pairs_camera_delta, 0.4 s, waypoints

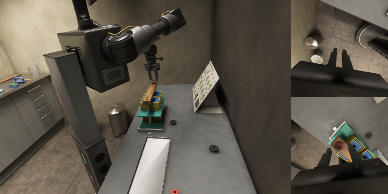R 58 -129 1210, 13 89 44, 69 24 -68, 52. L -206 -313 1529, 13 89 44, -11 45 -89, 16. Base. Camera 1486, -13 -89 -44

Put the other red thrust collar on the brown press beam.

R: position x=+22 y=+7 z=-66 rotation rx=-0.4 ry=-3.4 rz=-1.8 | L: position x=+0 y=+0 z=+0 rotation rx=-0.1 ry=+0.0 rz=+0.0 | base forward=+0 left=+0 turn_left=+0.0
